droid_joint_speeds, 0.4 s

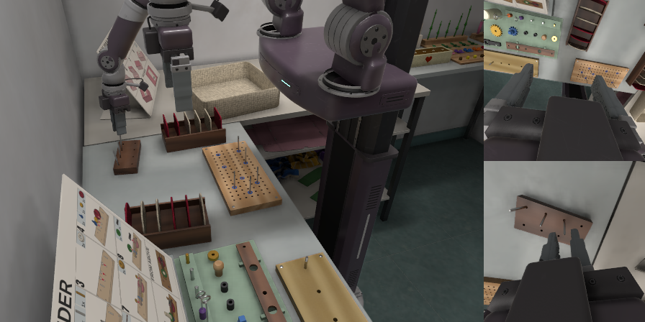R joints 11 65 22 59 6 31 -36, 553 -273 103, 7 5 -100, 33 -94 -2, 22. L joints 2 8 19 98 0 55 -2, 429 196 420, 0 0 -100, 0 -100 0, 94. Torso joints 866. Base. Camera 525 837 718, -26 -77 -58, -95 32 1

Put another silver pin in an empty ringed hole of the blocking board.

[0.00, 0.27, -0.03, -0.20, 0.04, -0.06, -0.04, 0.77, 0.00, 0.00, 0.00, 0.00, 0.00, 0.00, 0.00, 0.00, 0.000, 0.000, 0.000, 0.000]
